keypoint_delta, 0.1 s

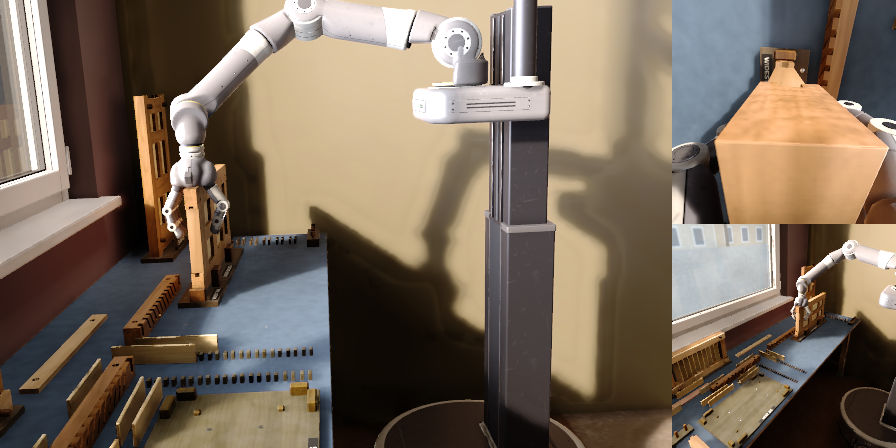R -363 343 1646, -1 100 0, -100 -1 -2, 59, tips 0 -42 176, 30 40 178, 0 40 178, -30 40 178. Base. Camera 529, -1 21 98, 100 4 0

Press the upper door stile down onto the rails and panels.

R500487501504500500495500500t500499500i500500500m500500500r500500500 B500500500
